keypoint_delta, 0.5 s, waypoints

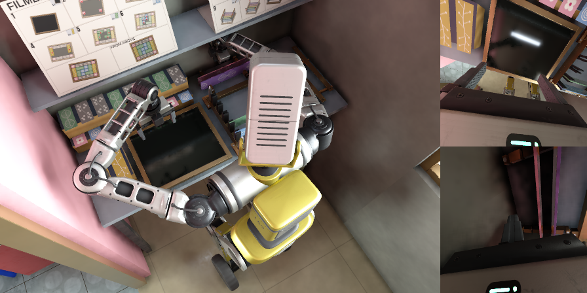R -34 1148 1041, -16 94 30, 44 34 -83, 0. L -229 996 591, 0 100 0, 83 0 56, 110. Base. Camera 2049, -1 89 46, 100 1 0

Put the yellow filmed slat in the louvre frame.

R502493498498500501502503493 L500500500 B500500500
